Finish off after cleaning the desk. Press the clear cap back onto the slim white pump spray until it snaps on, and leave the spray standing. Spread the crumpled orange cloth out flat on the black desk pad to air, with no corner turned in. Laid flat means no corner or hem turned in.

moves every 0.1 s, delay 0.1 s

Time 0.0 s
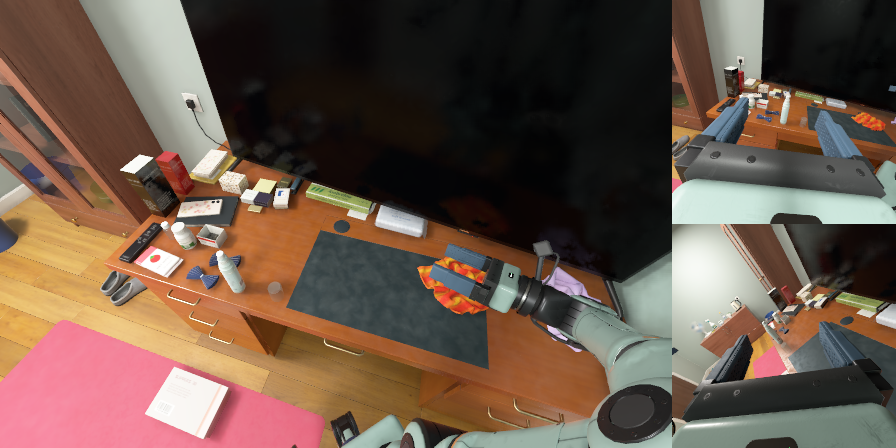C549 R553615326420512558558539572094e562561248 L393605246518507598598504482094e447564182

hold
L500501501
L499504505498500499500
L498509511496500498500
L496516520492500497500
L496523528489501497500
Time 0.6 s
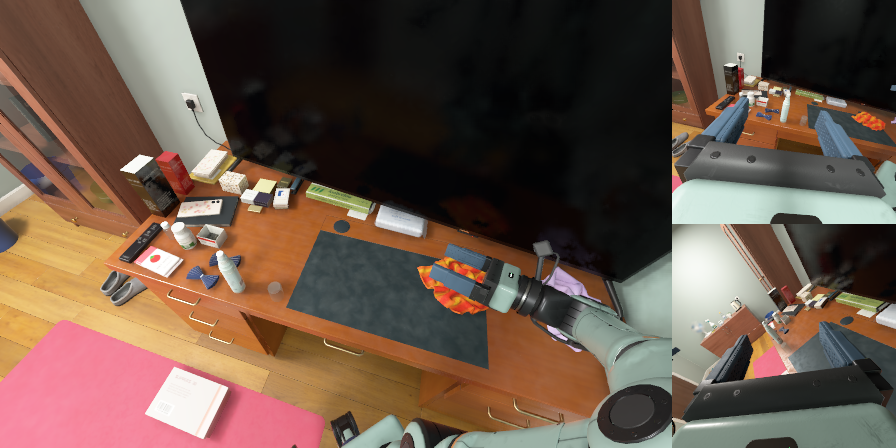C549 R553615326420512558558539572094e562561248 L393607248518510598598502482094e447564183

L495531536486501496500
L496538542483501496500
L498546548481500496500
L501552552479500497500
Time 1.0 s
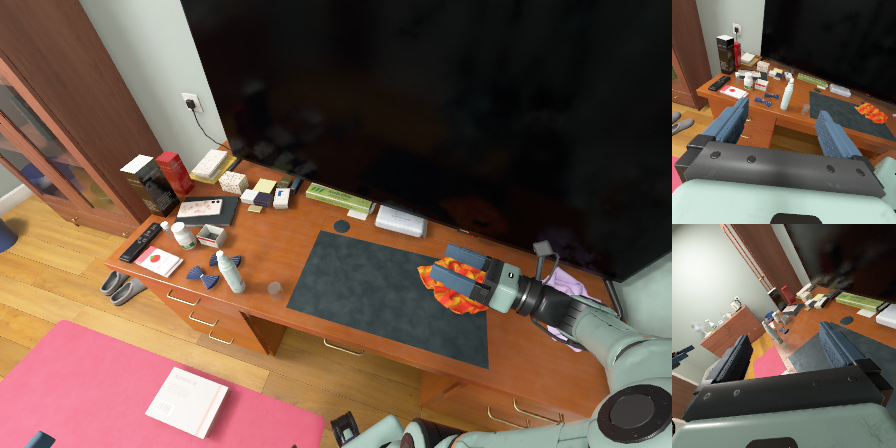C549 R553615326420512558558539572094e562561248 L391619261520526594598494481094e442563189

L505557555478499498500
L509560557477499499500
L514562558477499500500
L519563557478499502500
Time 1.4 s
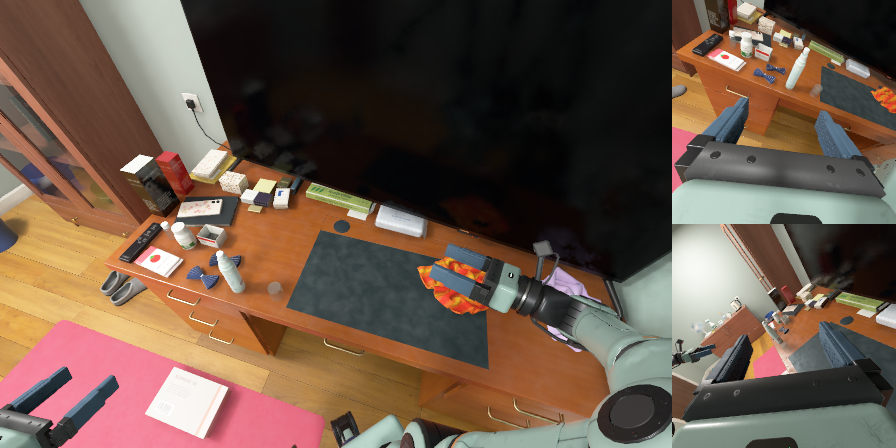C549 R553615326420512558558539572094e562561248 L393639281521550584598486484094e434565199

L524561557480498504500
L530558555482498506500e480513541
L536554554485498507500e481515541
L540548552488497508500e482517540
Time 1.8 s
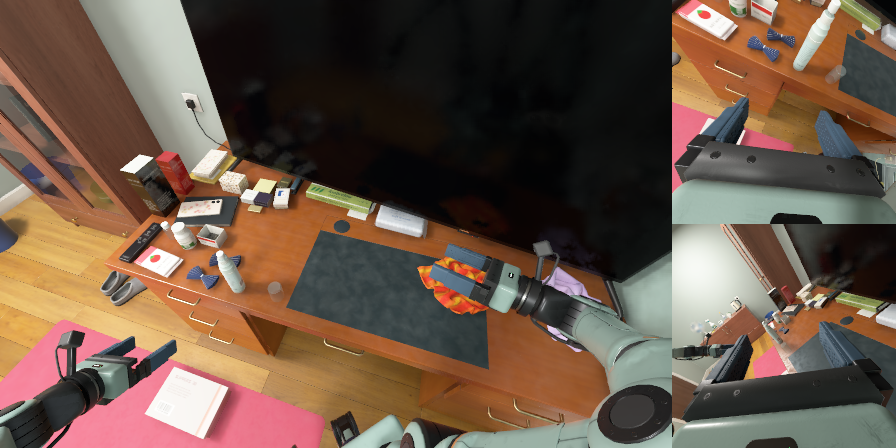C549 R553615326420512558558539572094e562561248 L403660302517570570599487488094e426568214

L544541550491497508500e485519541
L548533547494497508500e487520540
L550526544498496507500e489521538
L552517541501496506500e491521536
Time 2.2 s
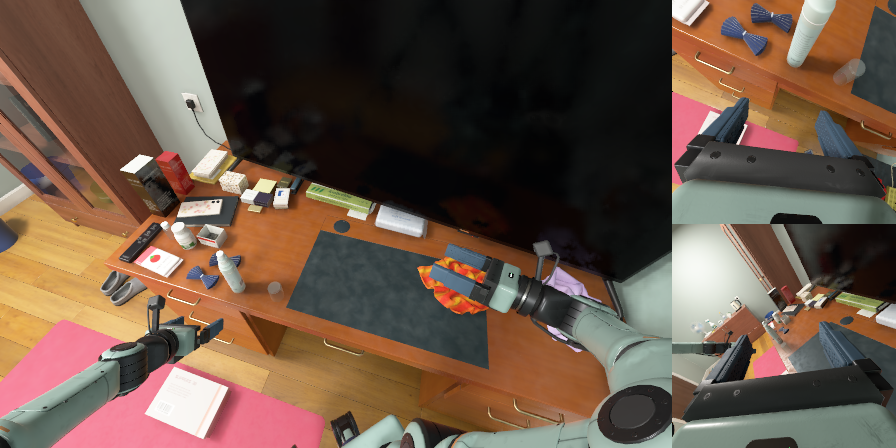C549 R553615326420512558558539572094e562561247 L418675319508578562600496493094e420575229

L552511536503495504500e493521533
L550505531504495503500e495521530
L546500527506495502500e496520527
L542496523506495501500e497519524
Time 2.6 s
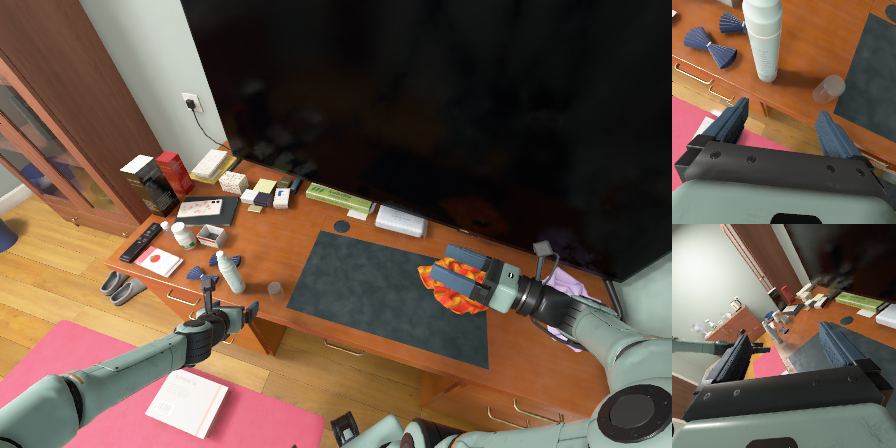C549 R553615326420512558558539572094e562561248 L437679332500576565600501499094e417582241

L538493519506495500500e498517521
L533493514506496499500e499515518
L527493511505496499500e499512514
L520493507504497499500e499510511
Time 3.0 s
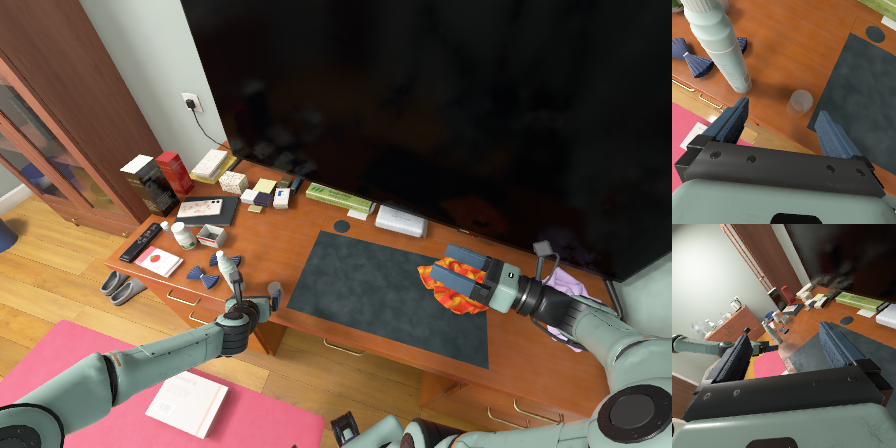C549 R553615326420512558558539572094e562561248 L450677338496571570600501504094e416589249

L513495505503498499500
L507497503
hold
hold
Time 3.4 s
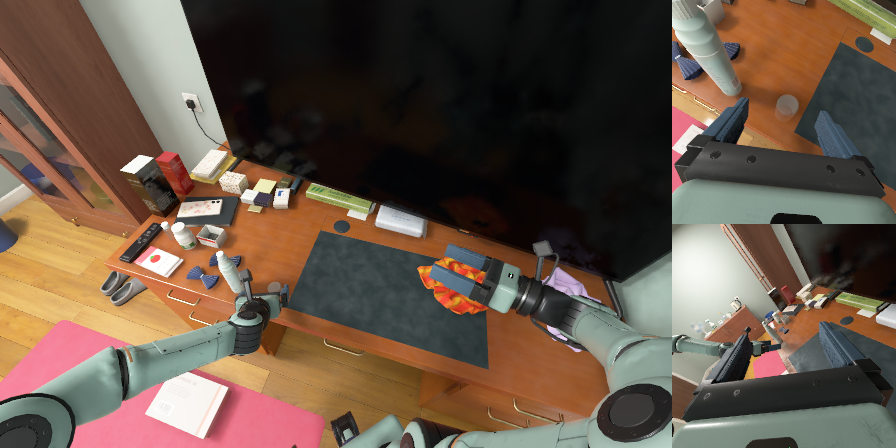C549 R553615326420512558558539572094e562561248 L455675340495569572600500507094e416591252

hold
L502515506500500500480
L504530513500499501473
L505539519
L503535522
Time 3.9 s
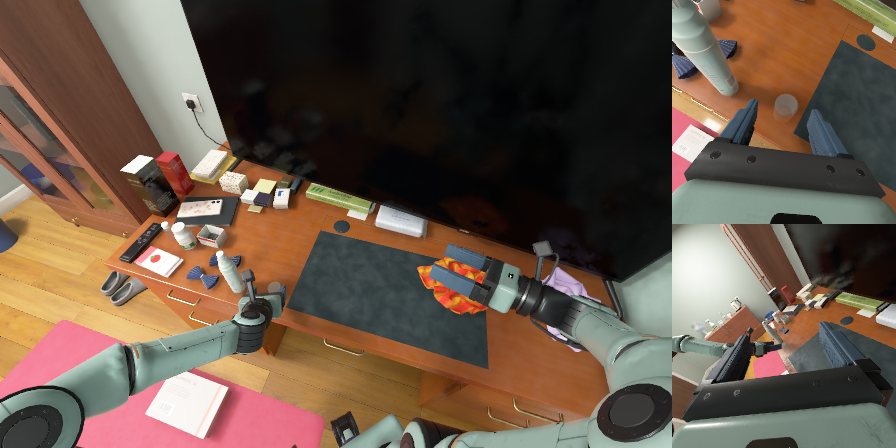C549 R553615326420512558558539572094e562561248 L455680342495569572600500507067e416595256

L501530522501500500500
L500525521
L499516514
L499507507
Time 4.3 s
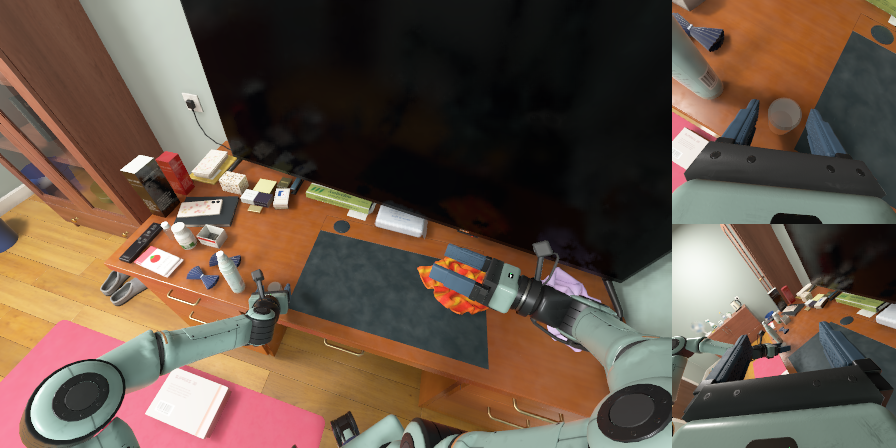C549 R553615326420512558558539572094e562561248 L456692350494568573600500508067e416607265

hold
L500500500500500500471
hold
hold
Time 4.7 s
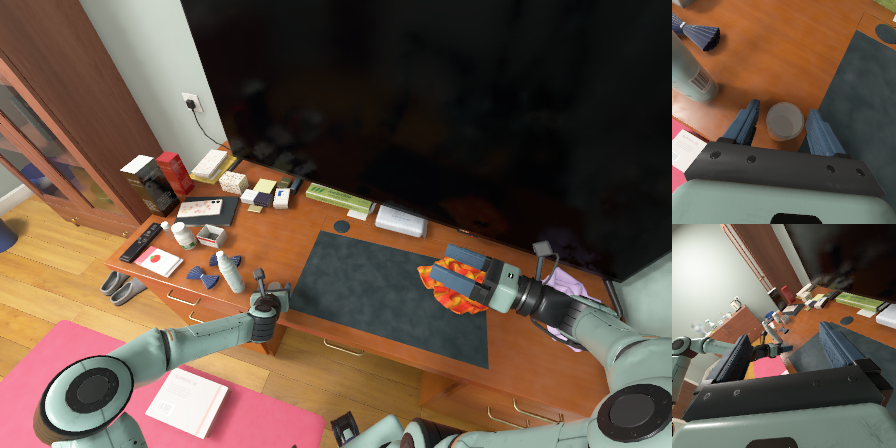C549 R553615326420512558558539572094e562561248 L456693351494568573600500507052e416609266

hold
hold
hold
L500477500500500500495
L500453500
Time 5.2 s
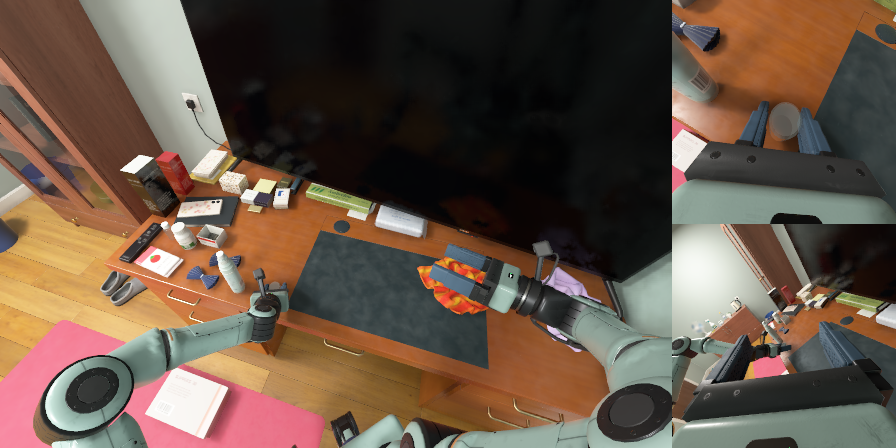C549 R553615326420512558558539572094e562561248 L456693351494568573600501507042e417609266

L499434501
L498434500
L493435502
L489435503
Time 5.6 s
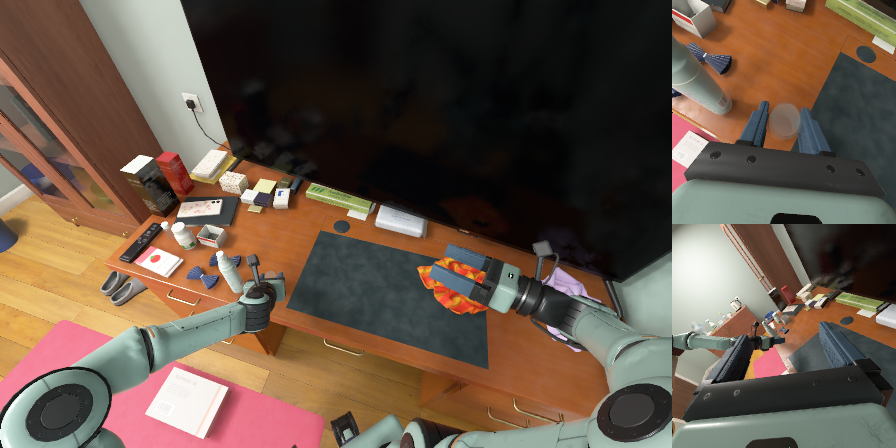C549 R553615326420512558558539572094e562561248 L455675351494568573600501507042e420595259

L483438505
L478443506
L469453508e496489479
L462463509
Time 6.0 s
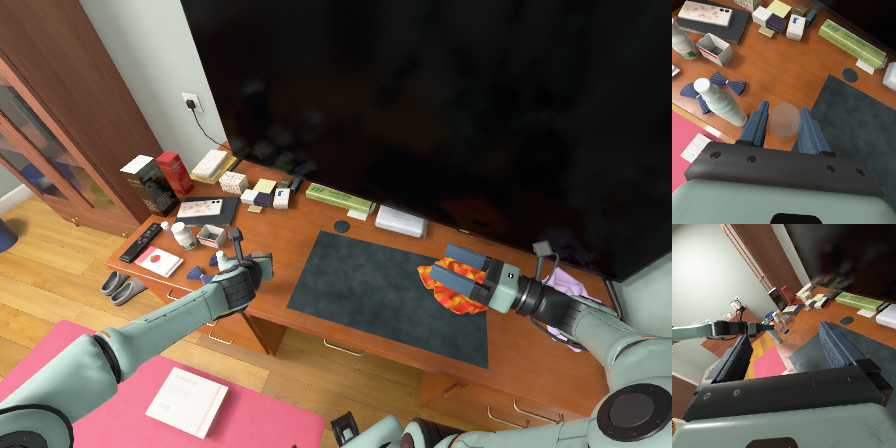C549 R553615326420512558558539572094e562561248 L450652353494568573600501507042e423582249

L457475511
L455485511
L455494511
L458499510
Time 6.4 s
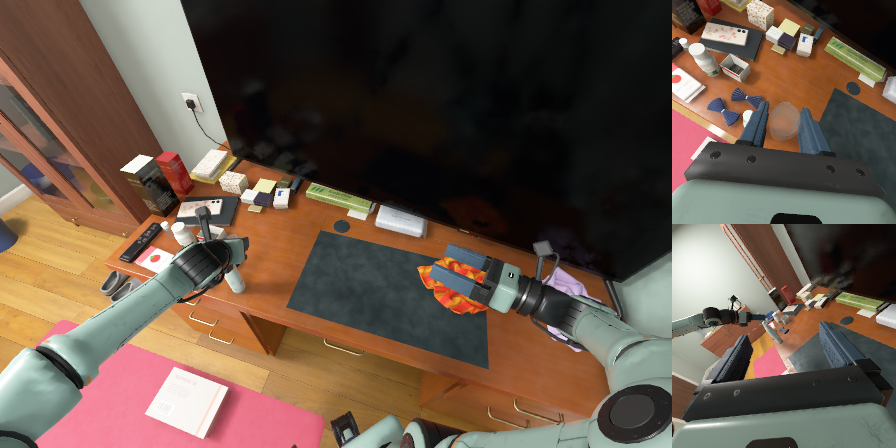C549 R553615326420512558558539572094e562561248 L436641357494568573600500507042e419582244

L471500507
hold
hold
hold
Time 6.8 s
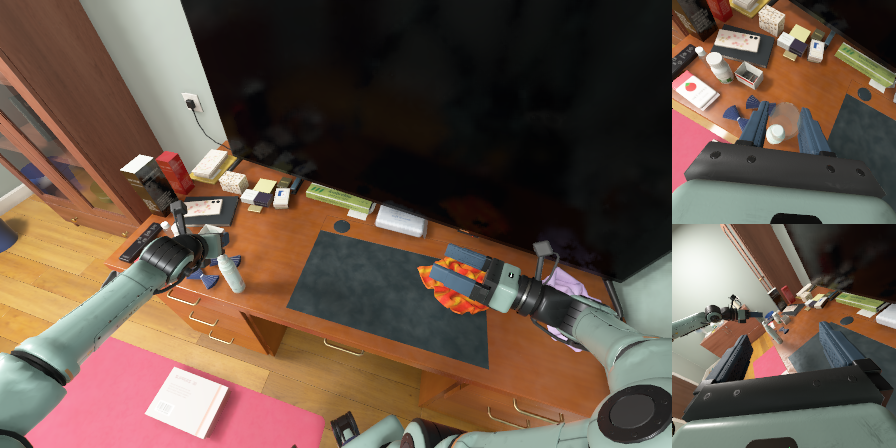C549 R553615326420512558558539572094e562561248 L425641359494568573600500507042e415586244

hold
L500504499
L500509499
L500516499
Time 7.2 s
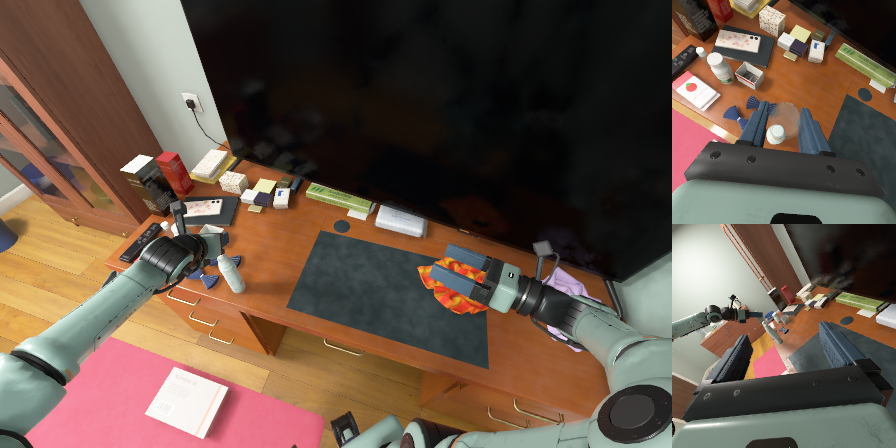C549 R553615326420512558558539572094e562561248 L425641359494568573600501507042e415586244

L500522500
L500526500
L500527500
L501524500
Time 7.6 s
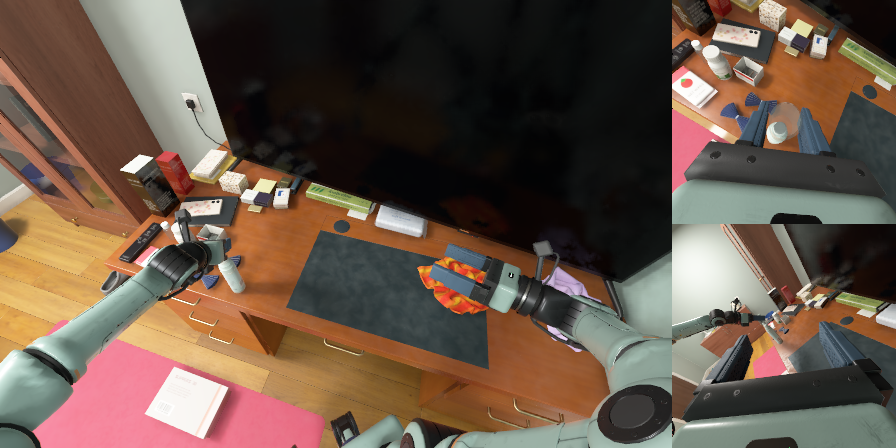C549 R553615326420512558558539572094e562561248 L425648359494568573600501507042e415587245

L500520500
L500514500
L500512499
L500510499
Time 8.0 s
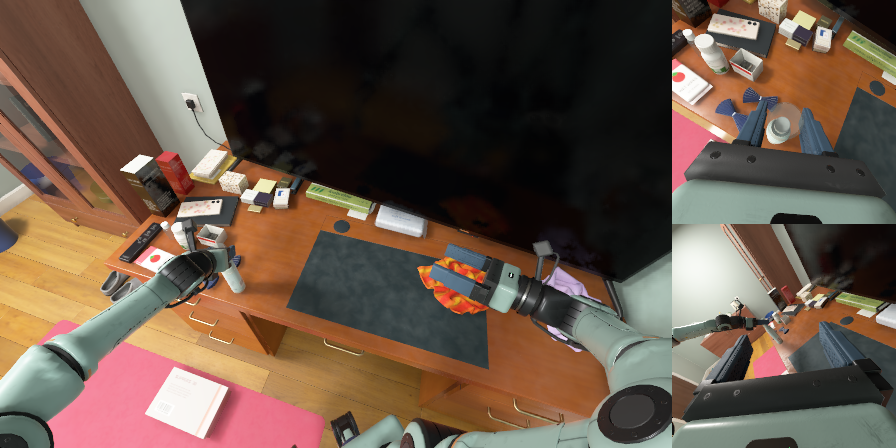C549 R553615326420512558558539572094e562561248 L425655359494568573600501507046e415589248

L500509500
L500510500
L500512500
L500512500499500499500
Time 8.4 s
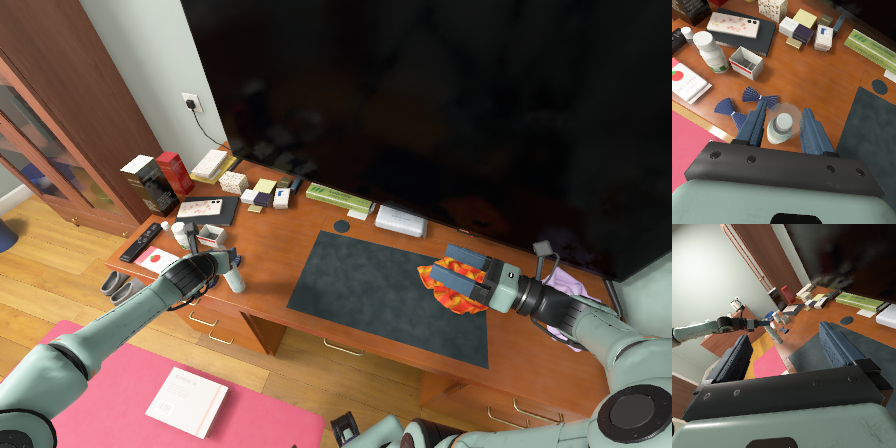C549 R553615326420512558558539572094e562561248 L425657359494568573600501507048e415589248

hold
L500508500
L500504500
L500500500
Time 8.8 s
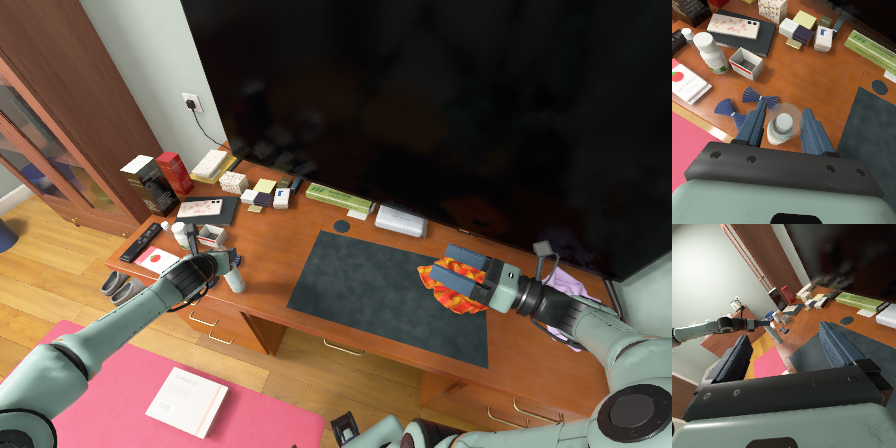C549 R553615326420512558558539572094e562561248 L424657359494567574600501507048e415589248

L501496500
L501495501
hold
hold
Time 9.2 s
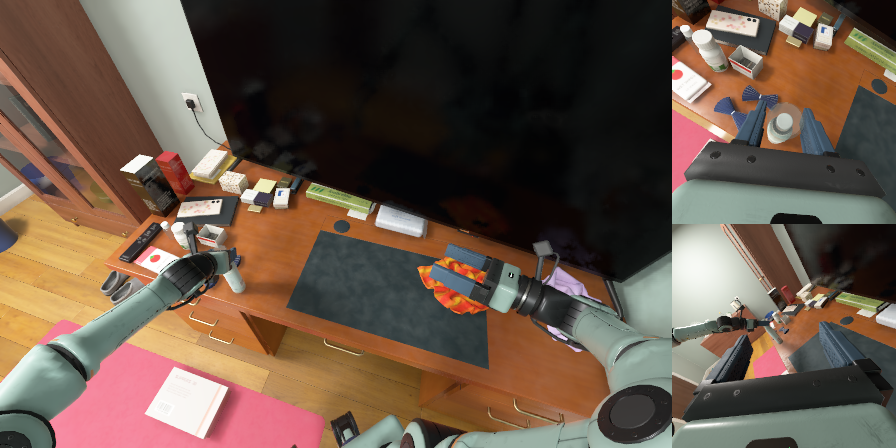C549 R553615326420512558558539572094e562561247 L425657359494568573600500507048e415589248

hold
L500502500
L500504499500500500523
L500504499
hold
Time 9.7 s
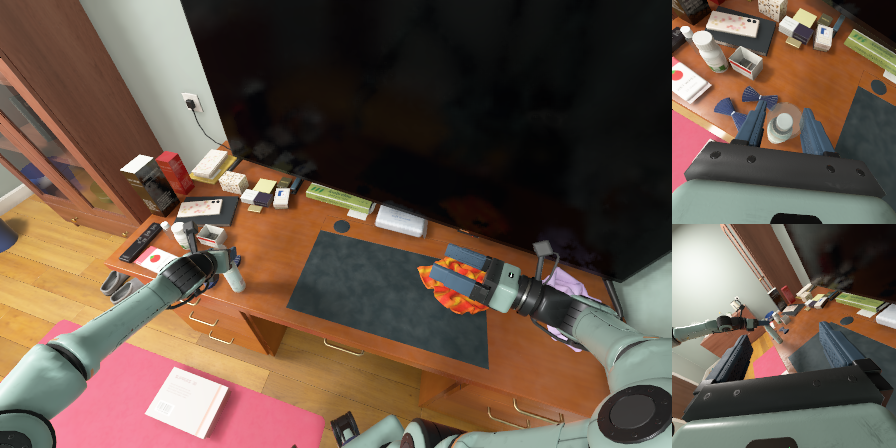C549 R553615326420512558558539572094e562561248 L425657359494568573600500507060e415589248

hold
L500499498
L501489485
L502479469500500500514
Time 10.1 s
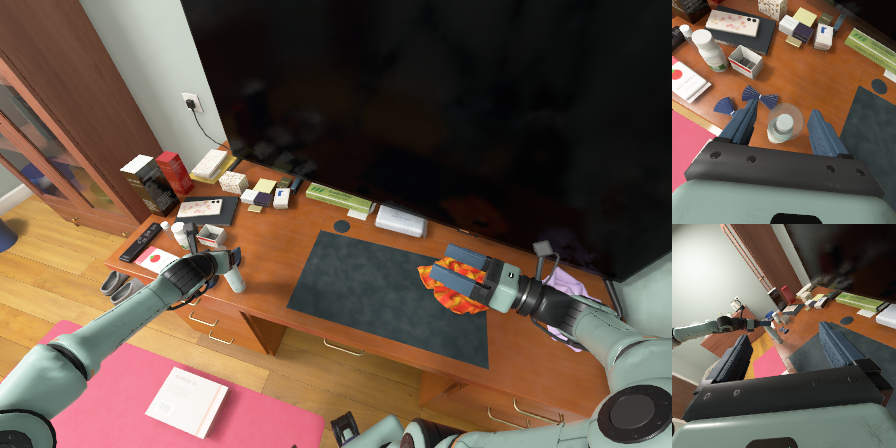C549 R553615326420512558558539572094e562561248 L425657359494568573600500507071e415589248

L503477452
L504484445
L504492459
hold
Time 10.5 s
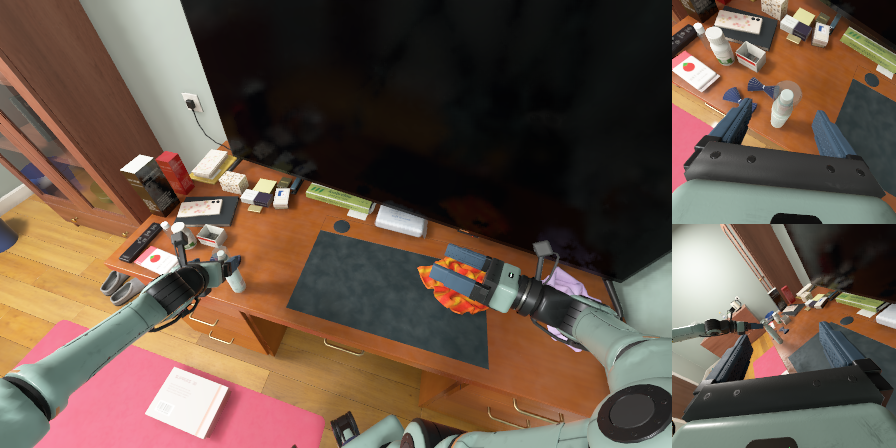C549 R553615326420512558558539572094e562561248 L426650345494568573600500507085e418579235

hold
hold
hold
R509520510497503493484 L500500499
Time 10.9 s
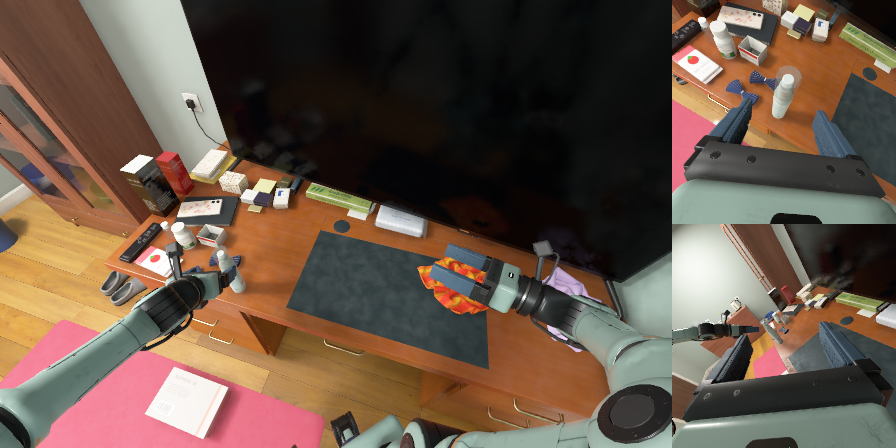C549 R553615326420512558558539572094e562561247 L426650340494568573600500507085e419576231

R517541520494506486469
R524557529492508481500
R526559530492508481484
R526559529491508481500
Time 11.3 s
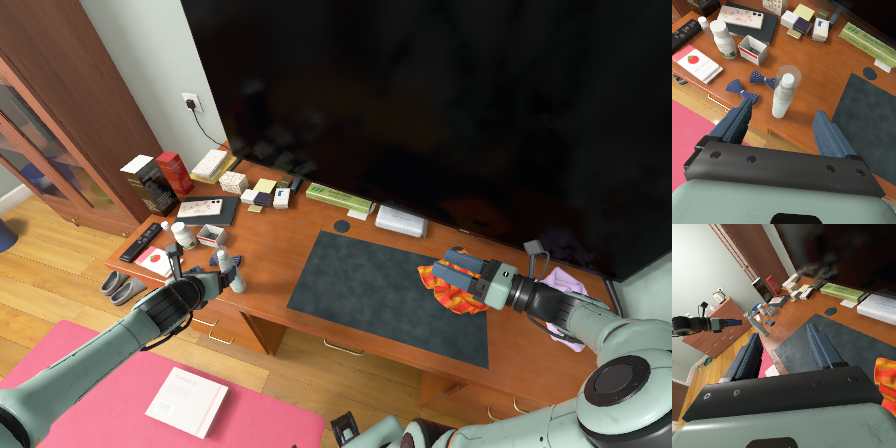C549 R558626331425526561567534566063e563561255 L426650339494568573600500507085e419575231

R526559529491508480485
R526559529491508480500
R527558529492509480484
R527558528492509480500
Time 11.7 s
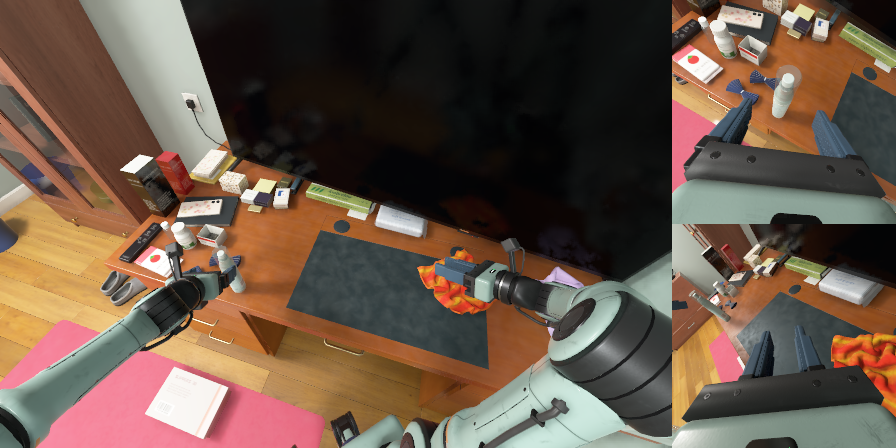C549 R567647342440549564579524556032e565565268 L426650339494568573600500507085e419575231

R527557528491509479484
R527557528491508480500
R526553526492508481500
R518537518495506487500
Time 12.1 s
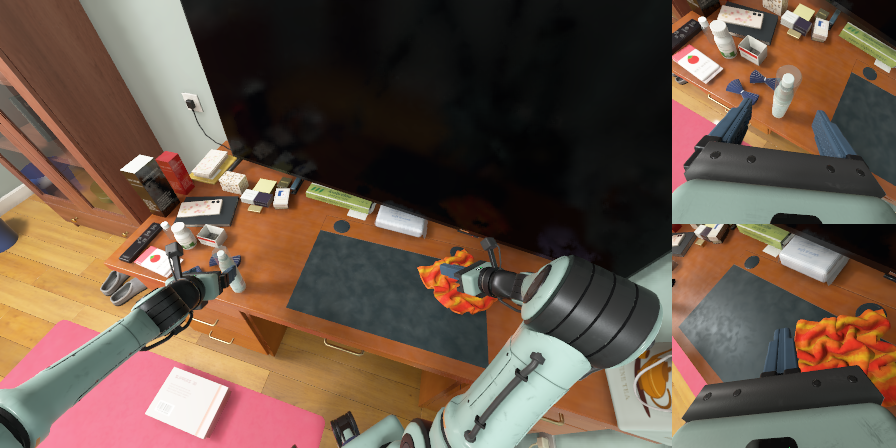C549 R577668352461568562588508546000e567570282 L426650340494568573600500507085e419575231

hold
R502503502
hold
hold
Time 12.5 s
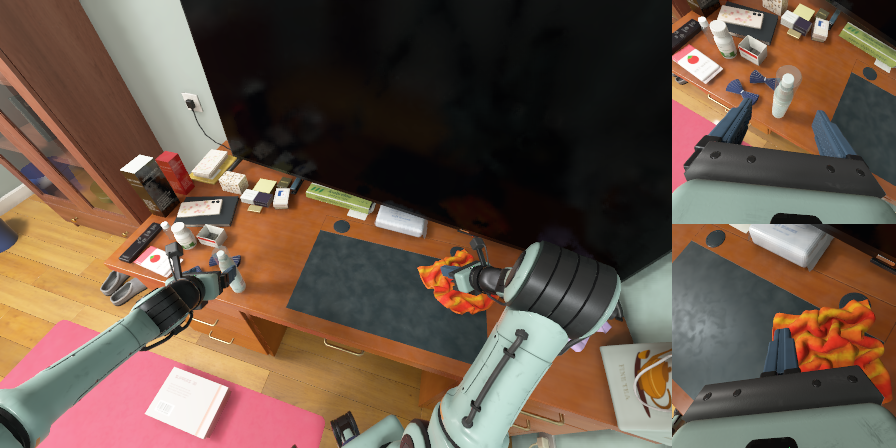C549 R582678356472574561591500541000e567574288 L426650340494568573600500507085e419576231

R493510514
R486521527501500500500
R481530535502500501500
R484531533
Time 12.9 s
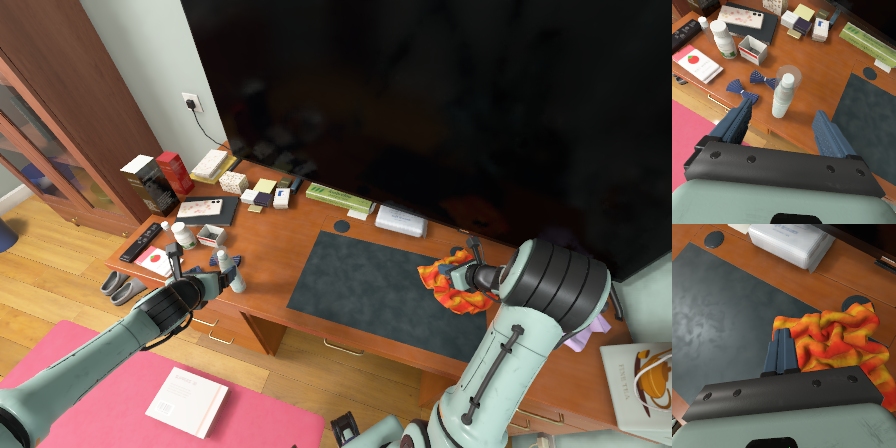C549 R579680361472574561591500541000e566576292 L426650340494568573600500507085e419576231

R489530524
R493528515
R497522506
R499516502
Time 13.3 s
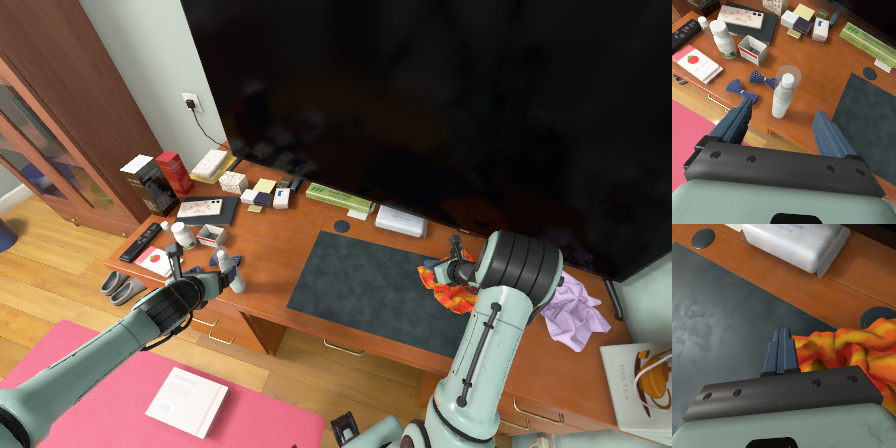C549 R575691370471573562591500541000e566585303 L426650339494568573600500507085e419576231

hold
hold
R500500500
hold
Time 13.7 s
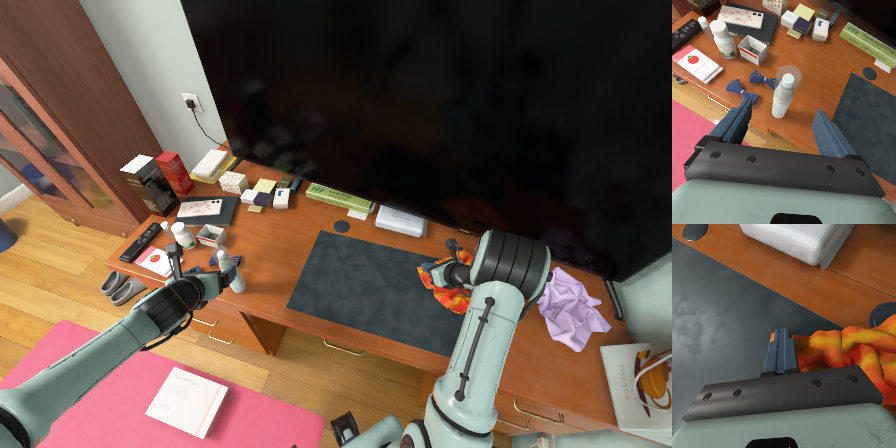C549 R574696370472573562591500541000e566588305 L426650340494568573600500507085e419576231

hold
R500501500
R500503500
R500505500
R500505500
R500506500
